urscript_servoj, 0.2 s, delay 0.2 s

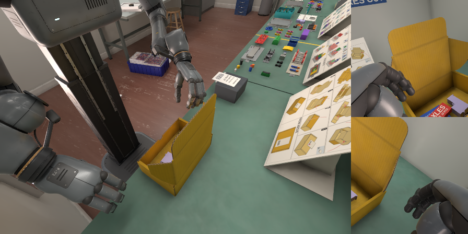R joints -20 13 1 132 30 -72 -7, 431 -262 962, 4 17 -98, 97 23 8, 48, tips 17 15 124, 26 79 125, 6 79 125, -15 79 121. L joints -17 45 -38 131 6 -33 50, 409 83 957, 12 -47 -87, -95 20 -24, 48, tips 17 -14 124, 26 -79 125, 6 -79 125, -15 -79 121. Torso joints 788. Base. Camera 664 -266 1347, -45 51 -73, 80 60 -6
servoj([-0.3569, 0.2304, 0.0158, 2.3063, 0.5170, -1.2497, -0.1233]) # right
rq_move(128) # right
set_thumb([0.017, 0.015, 0.124]) # right
set_index([0.026, 0.079, 0.125]) # right
set_middle([0.006, 0.079, 0.125]) # right
set_ring([-0.015, 0.079, 0.121]) # right
servoj([-0.2931, 0.7854, -0.6575, 2.2892, 0.1043, -0.5741, 0.8775]) # left
rq_move(126) # left
set_thumb([0.017, -0.014, 0.124]) # left
set_index([0.026, -0.079, 0.125]) # left
set_middle([0.006, -0.079, 0.125]) # left
set_ring([-0.015, -0.079, 0.121]) # left
set_torso([0.788])
set_base([0.000, 0.000, 0.0000])

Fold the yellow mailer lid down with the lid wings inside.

servoj([-0.2467, 0.2314, 0.1422, 2.1741, 0.9243, -1.2229, -0.2386]) # right
set_thumb([0.017, 0.014, 0.124]) # right
set_index([0.026, 0.078, 0.125]) # right
set_middle([0.006, 0.080, 0.125]) # right
set_ring([-0.016, 0.080, 0.121]) # right
servoj([-0.1847, 1.1321, -0.6647, 2.2071, 0.4911, -0.0873, 0.8417]) # left
set_thumb([0.016, -0.013, 0.124]) # left
set_ring([-0.016, -0.080, 0.121]) # left
